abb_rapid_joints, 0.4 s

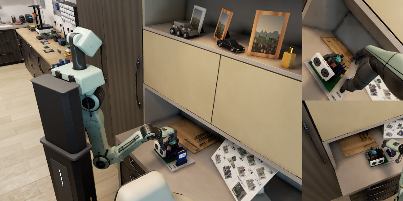R joints 60 -2 137 37 -90 -41, 410 -283 167, 29 -17 -94, 95 -9 30, 81, tips 20 6 149, 31 106 151, 8 106 150, -14 48 80. Torso joints 581. Base. Camera -702 -895 1148, 73 49 -47, 56 -83 1
MoveAbsJ [60.0,-2.4,137.0,36.6,-89.9,-40.7], vmax, fine, tool0;
g_MoveTo 81.3;
Set_thumb [19.5,5.8,149.1];
Set_index [31.2,106.2,150.5];
Set_middle [8.2,106.2,150.0];
Set_ring [-13.6,48.3,79.7];
Set_torso [580.8];
Set_base [0.0,0.0,0.0];

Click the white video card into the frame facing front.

MoveAbsJ [60.7,-2.3,136.1,37.6,-89.9,-44.5], vmax, fine, tool0;
g_MoveTo 81.2;
Set_thumb [19.6,5.7,149.1];
Set_index [31.2,105.6,150.5];
Set_middle [8.2,105.7,150.0];
Set_ring [-13.6,48.3,79.8];
